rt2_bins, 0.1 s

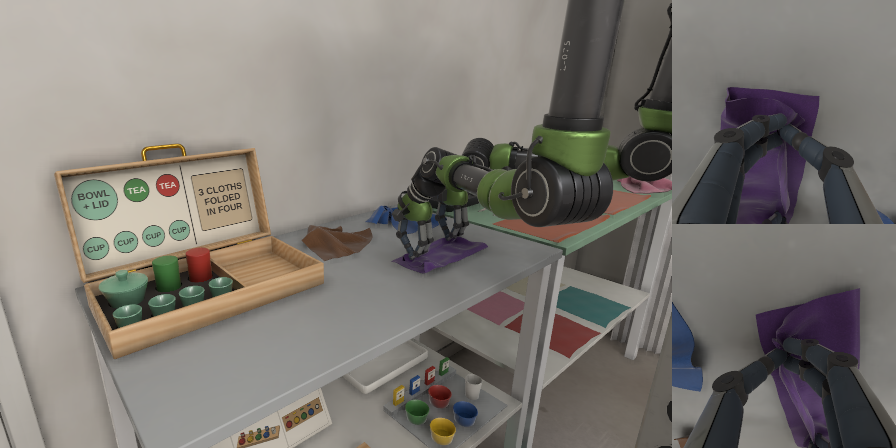R 493 -75 879, 0 -1 -100, -100 7 0, 0, tips 0 -5 145, 12 8 146, -12 6 147. L 468 99 879, 0 0 -100, 99 10 0, 0, tips 0 4 145, 12 -6 146, -12 -7 147. Base. Camera -204 841 1290, 76 -57 -32, -60 -80 -1

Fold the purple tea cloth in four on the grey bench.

0 128 128 128 128 128 128 255 128 128 128 128 128 128 128 128 128 128 128 128 128 128 128 255 128 128 128 128 128 128 128 128 128 128 128 128
